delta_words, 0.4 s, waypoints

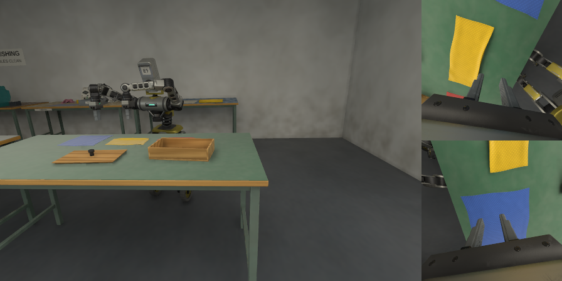R -814 281 1597, 0 100 -9, 2 -9 -100, 35. L -591 280 1602, 1 100 -9, -3 9 100, 35. Base. Camera 1230, -1 28 96, 100 3 0

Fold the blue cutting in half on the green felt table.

R left 108 up 32 away 16 tipaway 5 ccw 6 L left 111 up 32 away 37 tipaway 6 ccw 5 B500500500
